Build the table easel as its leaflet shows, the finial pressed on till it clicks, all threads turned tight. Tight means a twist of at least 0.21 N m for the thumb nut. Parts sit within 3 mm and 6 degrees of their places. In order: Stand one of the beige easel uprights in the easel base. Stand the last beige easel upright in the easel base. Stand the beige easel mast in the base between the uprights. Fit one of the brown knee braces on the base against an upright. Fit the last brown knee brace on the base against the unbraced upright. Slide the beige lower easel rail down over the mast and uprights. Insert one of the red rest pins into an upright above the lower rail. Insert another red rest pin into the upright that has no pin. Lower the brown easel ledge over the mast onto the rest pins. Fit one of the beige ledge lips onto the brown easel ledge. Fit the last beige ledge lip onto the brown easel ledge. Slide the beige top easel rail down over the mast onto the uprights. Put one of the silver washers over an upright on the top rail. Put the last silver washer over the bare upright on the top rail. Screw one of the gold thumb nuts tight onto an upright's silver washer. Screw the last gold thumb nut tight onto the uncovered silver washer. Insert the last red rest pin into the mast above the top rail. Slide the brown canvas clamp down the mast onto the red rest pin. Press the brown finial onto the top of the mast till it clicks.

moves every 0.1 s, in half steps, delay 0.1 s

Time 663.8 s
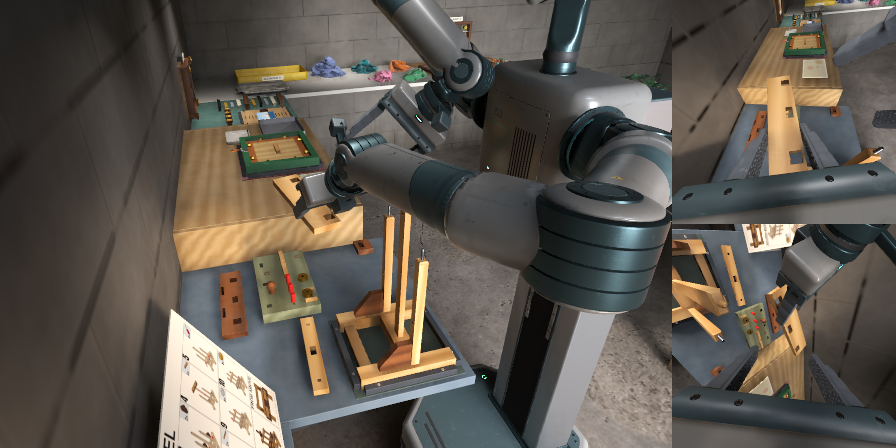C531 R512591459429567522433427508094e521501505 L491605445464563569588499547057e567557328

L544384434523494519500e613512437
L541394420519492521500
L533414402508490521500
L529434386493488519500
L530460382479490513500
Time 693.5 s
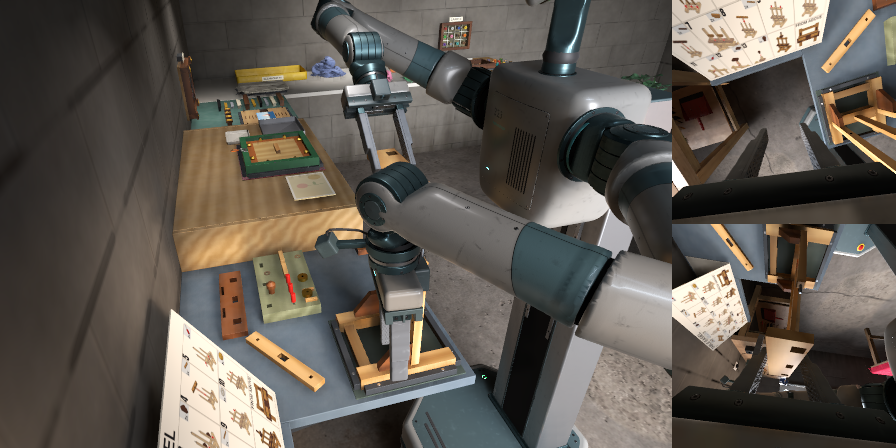C531 R529587441519567428597500525057e502534573 L522631366504600500490501600060e588572316

R503512503
R503512503
R503514503
R503514503
R503514503
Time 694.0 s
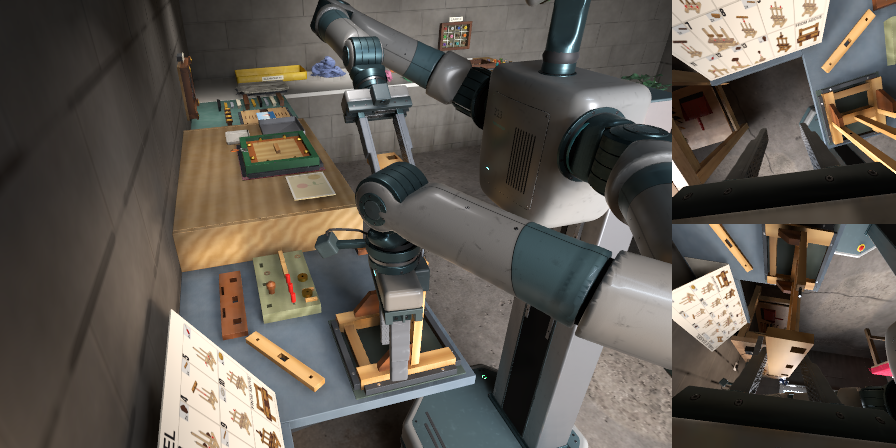C531 R529590441519567428597500525057e501535573 L522631366504600500490501600060e588572316

R501512501
R501512501
R503510503
R503506503
R503502503
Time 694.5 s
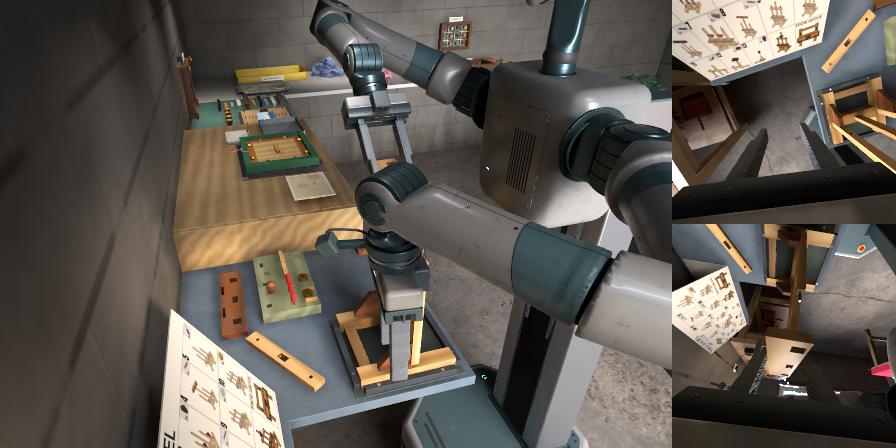C531 R529593441519567428597500525057e501536572 L522631366504600500490501600060e588572316

hold
hold
R501508501
R501522501
R501548501500498500500e487520490
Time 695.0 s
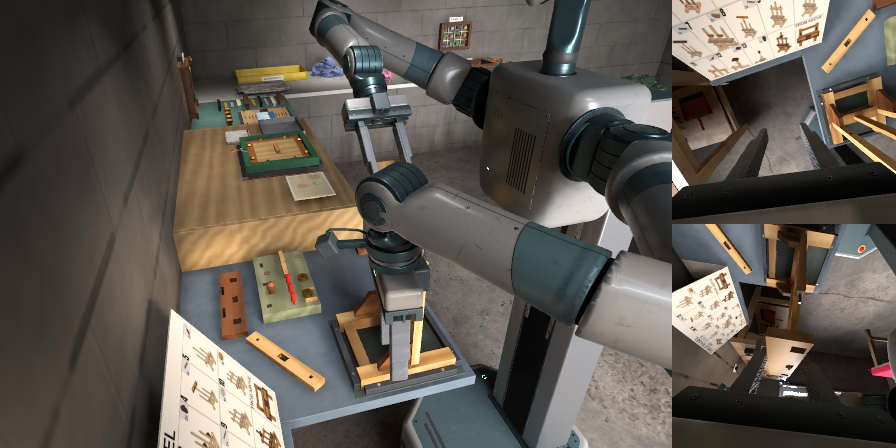C531 R529595441519567428597500525057e500537572 L522631366504600500490501600060e588572316

R501570501e483528486
R503588503e478538482
R503598503e476548482
R503592503e476552482
R503584503e477556484
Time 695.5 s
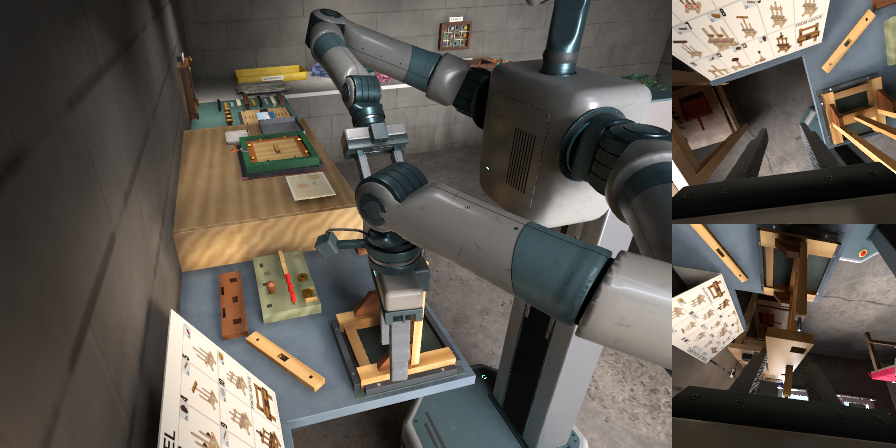C531 R529612441519567428597500526057e496544569 L522631366504600500490501600060e588572316

R503576503e479558488
R503578503e479566491
R503586503e479580493
R503598503e480596492
R503606503e483604492
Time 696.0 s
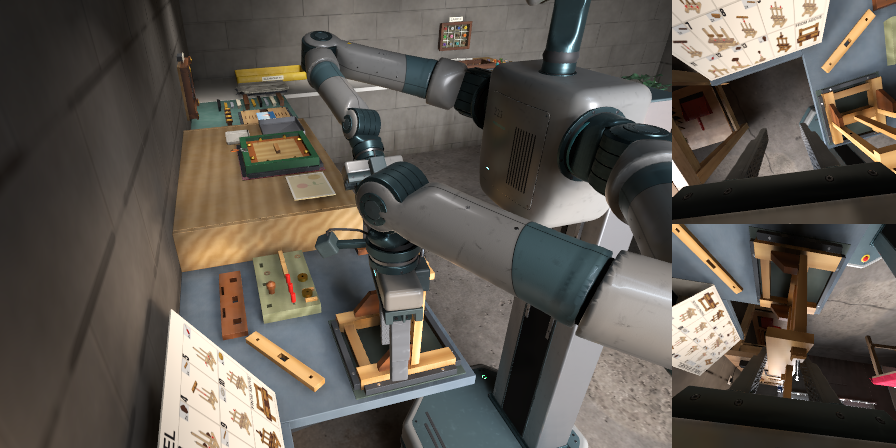C531 R529630441519567428596500526057e492559567 L522631366504600500490501600060e588572316

R503610503e487608496
R503610503e491608495 Le497500500
R503612503e498608496
R503608503e503600494
R501604501e506592494
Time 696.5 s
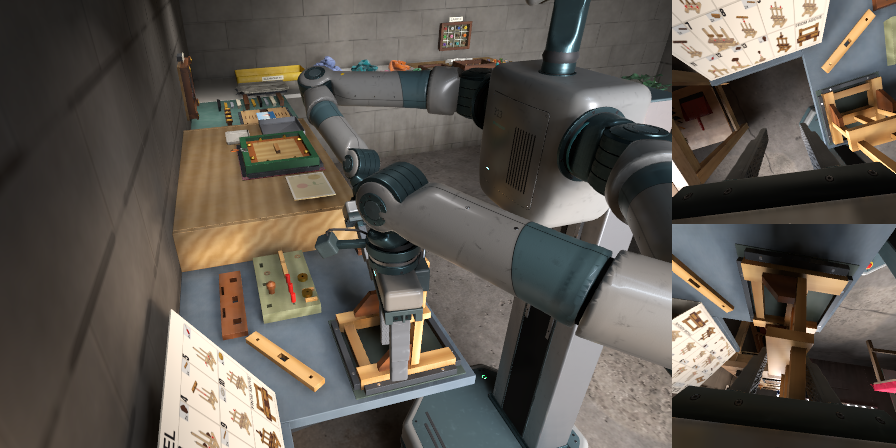C531 R529654441519567428596500526057e490582566 L522631366504600500490500600060e588572316

R503590503e507576496
R503574503e507560496
R503548503
R503528503
hold
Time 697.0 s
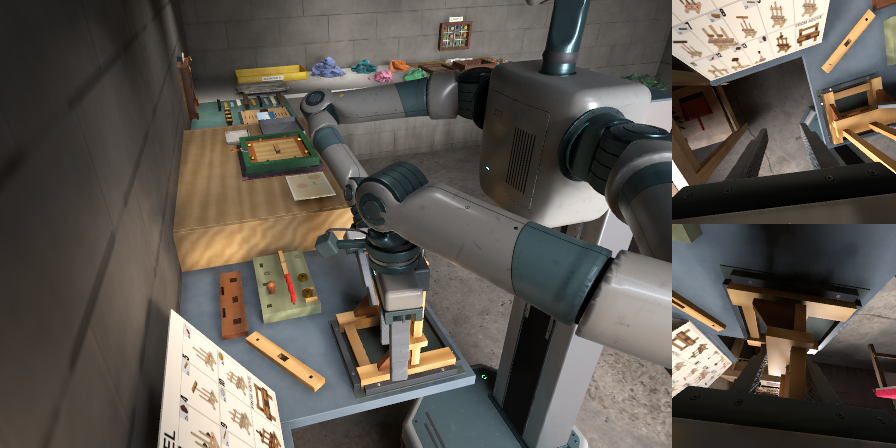C531 R529669441519567428597500526057e492595565 L522631366504600500490501600060e588572316

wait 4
R501498501500500500500
hold
hold
hold
R501498501500500500510
hold
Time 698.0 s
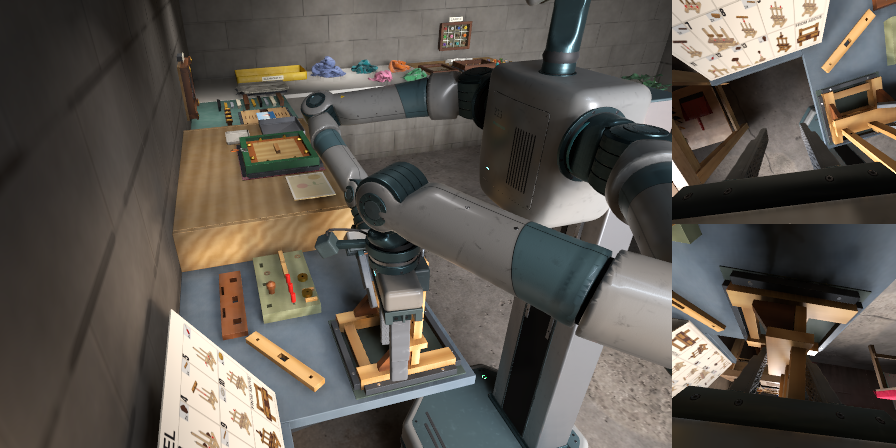C531 R529669441519567428597501526057e492595566 L522631366504600500490501600060e588572316

hold
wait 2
R502496507
R500492511
R496482524501500499500
R494468536
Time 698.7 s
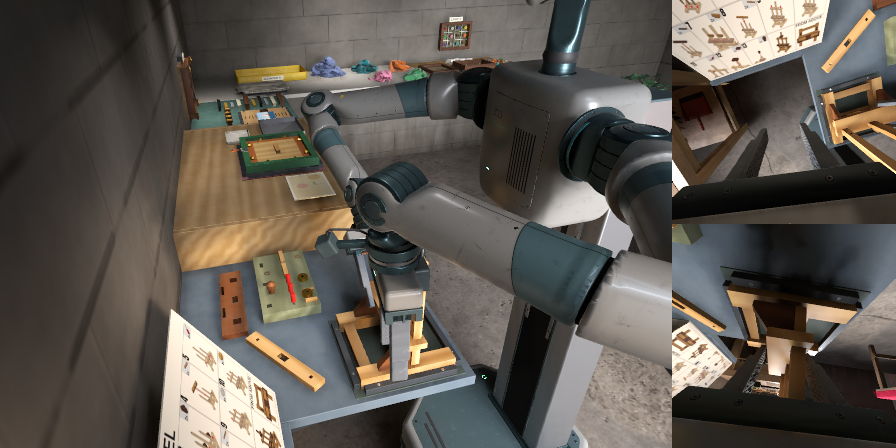C531 R529668442519567428597501526067e492593567 L522631366504600500490501600060e588572316

R490456548
R488450555e511424544
R489448558e514416546
R489446558e517408546 Le496500502
R490446557e519406541
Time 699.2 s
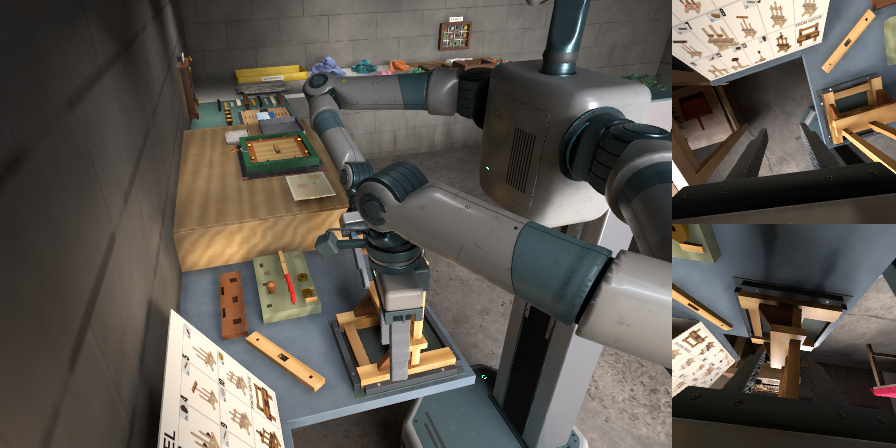C531 R526659452519567428597500526067e494579577 L522631367504600500490501600060e588571316

R488450555
R490456545e521422536
R494466536
R498478523
R500490511500500500500
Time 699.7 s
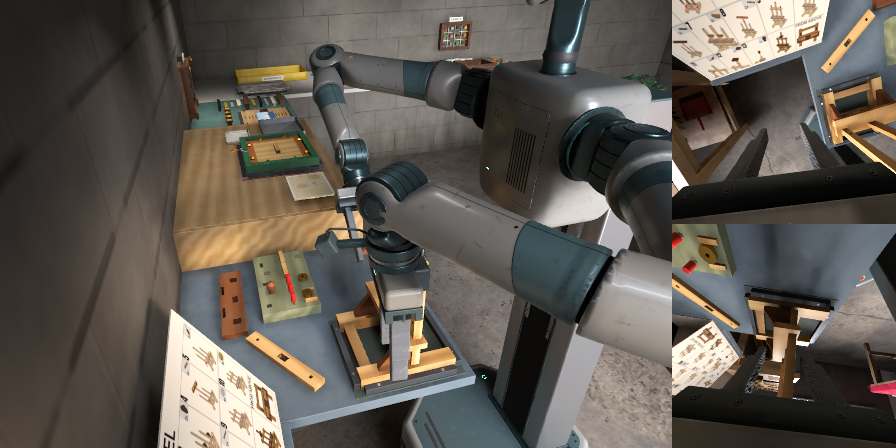C531 R523650462519567428597500526067e499565585 L522631367504600500490501600060e588571316

hold
hold
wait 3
R506500500
hold
hold
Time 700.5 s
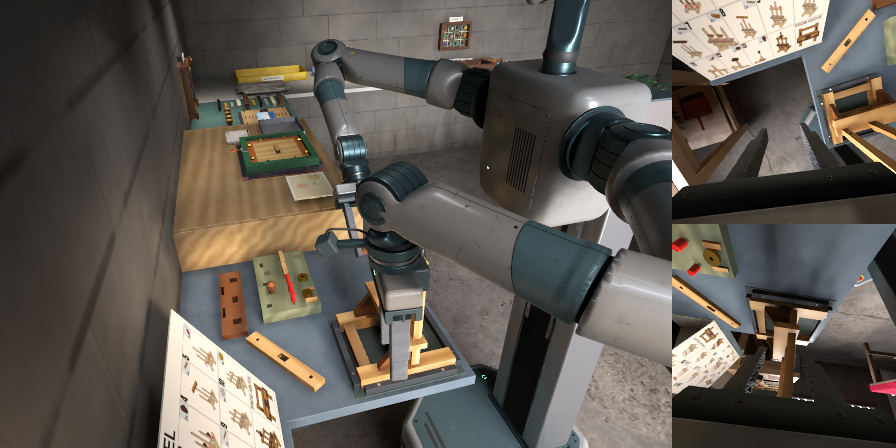C531 R523649463519567428597500526067e499564585 L522631367504600500490501600060e588571316

hold
B499499501
B496492509
B490480524
B483467540
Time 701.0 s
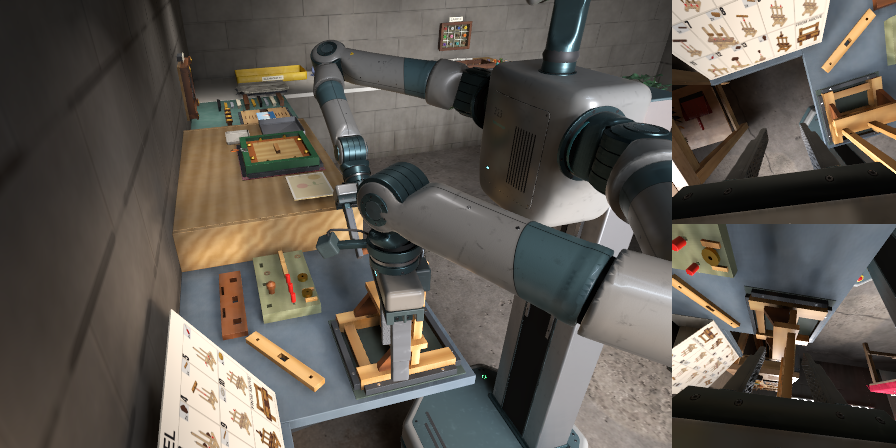C531 R524650462522567429596500529067e497565585 L526632366504600500487500599060e594571319

B478456551
B475449559
B474446563
B474447563
B477451558
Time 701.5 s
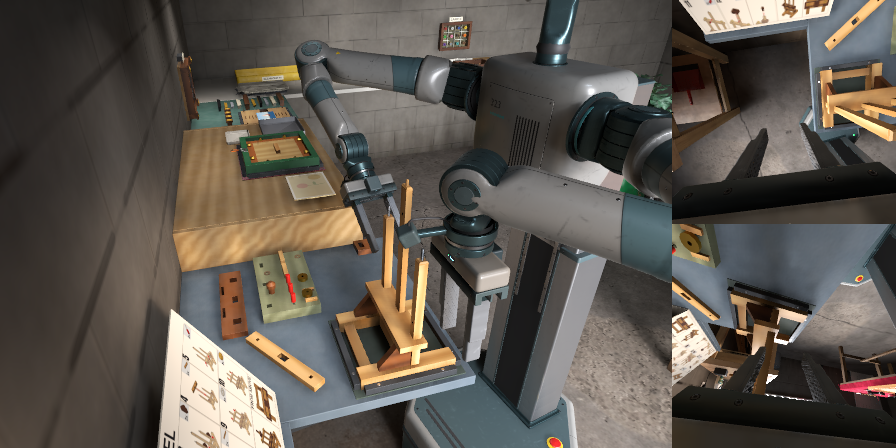C531 R534649471535567434588500547067e481564585 L554631377504600501469501595060e633571346

R501500496 B480459549
B485471536
B491484520
hold
hold
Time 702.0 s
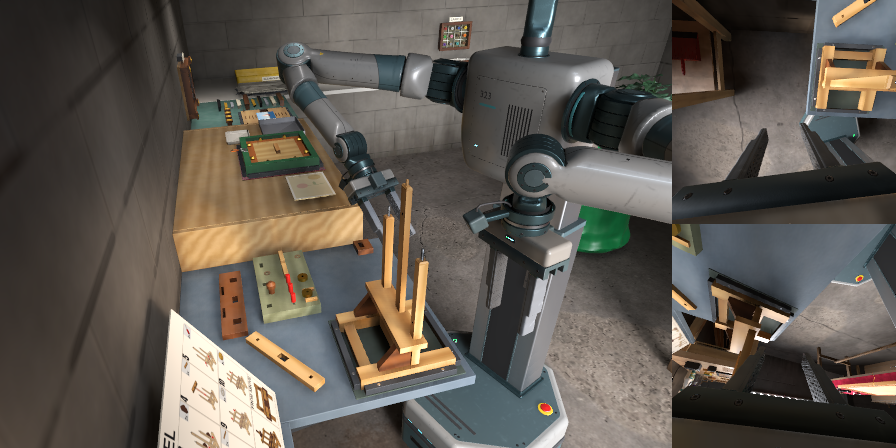C531 R539649477543567440581500558067e473564582 L572631387504600501456501590060e651572362

hold
hold
hold
hold
hold
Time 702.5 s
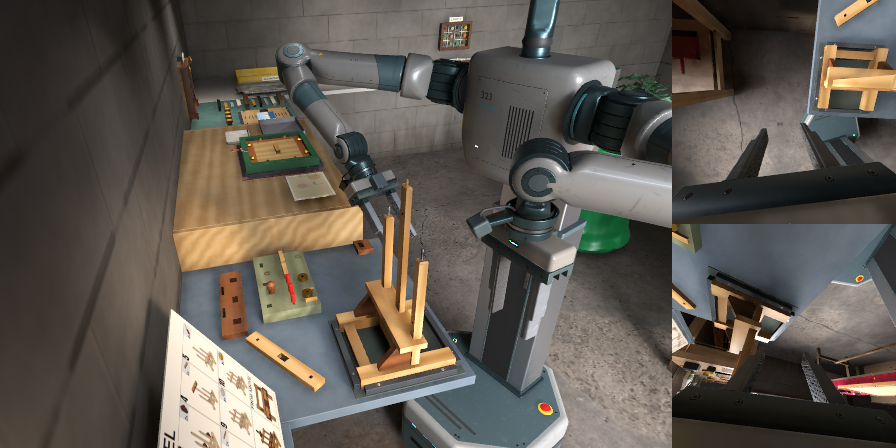C531 R539649476543567440581500558067e473565582 L572631386504600501456500590060e651571362

hold
hold
hold
hold
hold
